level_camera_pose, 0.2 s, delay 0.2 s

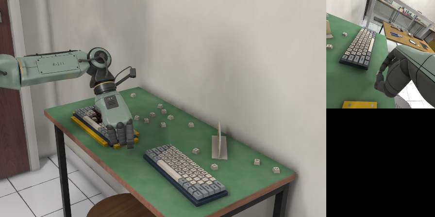R -98 608 1100, 17 99 4, 29 -1 -96, 1, tips 23 41 129, 24 70 130, 8 53 79, -13 50 70. Base. Camera 650, 0 41 91, 100 -1 0
R476652525517599504529499404001t500500500i500500500m500500500r500500500 B500500500

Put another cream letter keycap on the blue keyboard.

R464650547515599506537500407000t501504499i500498499
